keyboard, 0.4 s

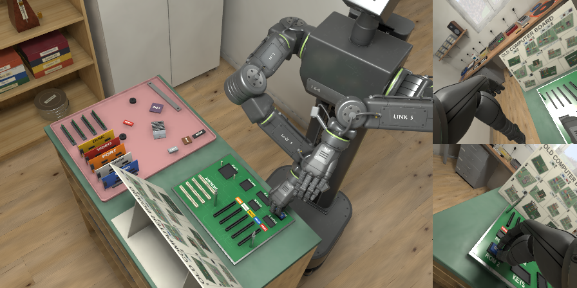R 251 1165 679, 0 100 0, -79 -1 -61, 1, tips 12 32 104, 20 45 104, 5 46 105, -8 34 56, -17 33 50. L 266 872 596, 0 100 0, 61 0 79, 81, tips 13 10 103, 18 -89 104, 3 -90 105, -11 -90 102, -24 -88 86. Base. Camera 1202, 3 78 63, 100 -4 0

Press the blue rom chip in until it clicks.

R> a58 r14 w29 z45 thumb 0 -19 0 index -1 18 -1 middle 0 20 -1 L> s1
